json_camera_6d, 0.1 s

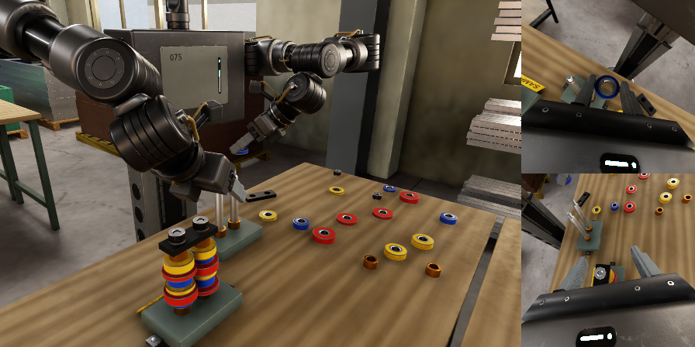R -74 29 621, 28 37 89, 92 17 -35, 78. L -52 -70 897, -71 51 48, 35 -34 87, 43. Base. Camera 518, 2 -93 -37
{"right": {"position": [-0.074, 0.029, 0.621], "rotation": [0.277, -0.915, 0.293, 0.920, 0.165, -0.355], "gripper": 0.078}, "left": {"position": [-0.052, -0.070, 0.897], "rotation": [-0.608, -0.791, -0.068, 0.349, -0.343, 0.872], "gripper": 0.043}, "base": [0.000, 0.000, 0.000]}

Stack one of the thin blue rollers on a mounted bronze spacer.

{"right": {"position": [-0.074, 0.029, 0.621], "rotation": [0.277, -0.915, 0.293, 0.920, 0.165, -0.355], "gripper": 0.078}, "left": {"position": [-0.082, -0.051, 0.854], "rotation": [-0.555, -0.831, 0.048, 0.529, -0.307, 0.791], "gripper": 0.033}, "base": [0.000, 0.000, 0.000]}
